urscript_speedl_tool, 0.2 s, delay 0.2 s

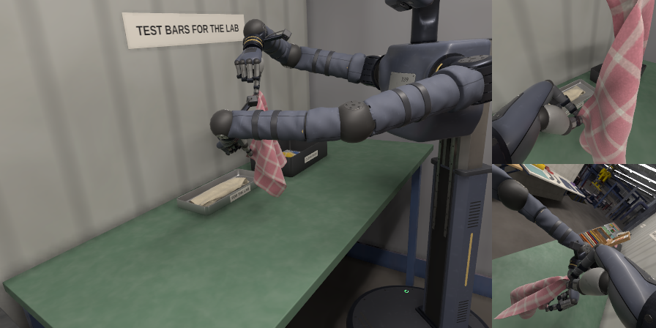R 19 121 1054, -4 98 -21, -20 -21 -96, 0, tips 13 39 126, 17 51 126, 7 45 62, -10 43 56, -22 42 51. L -23 304 1053, 46 78 42, 51 15 -85, 0, tips 15 -39 125, 16 -52 126, 7 -45 63, -10 -43 56, -22 -41 51. Base. Camera 530, -3 31 95, 100 9 0

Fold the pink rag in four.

speedl(in_tool([-0.014, -0.008, -0.003, 0.01, -0.07, 0.13]), a=5) # right
rq_move(254) # right
set_thumb([0.000, 0.000, 0.000]) # right
set_index([0.000, 0.000, 0.000]) # right
set_middle([0.000, 0.000, 0.000]) # right
set_ring([0.000, 0.000, 0.000]) # right
set_little([0.000, 0.000, 0.000]) # right
speedl(in_tool([-0.043, 0.038, -0.065, 0.35, -0.10, -0.47]), a=5) # left
rq_move(254) # left
set_thumb([0.000, 0.000, 0.000]) # left
set_index([0.000, 0.001, 0.005]) # left
set_middle([0.000, 0.000, 0.000]) # left
set_ring([0.000, 0.000, 0.000]) # left
set_little([0.000, 0.000, 0.000]) # left
set_base([0.000, 0.000, 0.00])
